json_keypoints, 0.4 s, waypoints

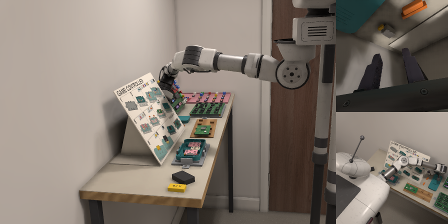R 838 -271 61, 30 49 -82, -85 52 0, 34. Base. Camera 328 1249 483, 27 -93 -25, -96 -26 -6
{"arm": {"points": [802.7, -329.1, 159.2, 861.2, -284.7, 60.6, 815.2, -256.5, 60.8]}, "base": [0.0, 0.0, 0.000]}

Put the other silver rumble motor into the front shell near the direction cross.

{"arm": {"points": [796.9, -336.3, 116.1, 856.0, -291.9, 17.8, 810.0, -263.7, 17.7]}, "base": [-0.1, 0.1, 0.000]}
